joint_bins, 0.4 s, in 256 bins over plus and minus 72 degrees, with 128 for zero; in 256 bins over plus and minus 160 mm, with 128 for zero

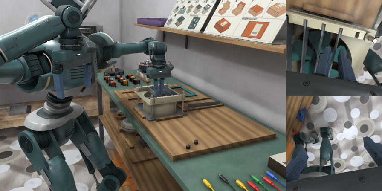R joints 113 68 -75 126 -60 113 -114, 300 -268 1099, 0 0 -100, 0 -100 0, 110. L joints 86 69 -79 129 -88 93 19, 354 253 945, 4 -3 -100, -66 -75 0, 16. Torso joints 350. Base. Camera 814 -831 1333, -43 84 -33, 89 45 1

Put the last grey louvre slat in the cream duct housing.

128 128 128 128 128 128 128 255 130 131 130 116 129 132 130 37 128 128 128 128
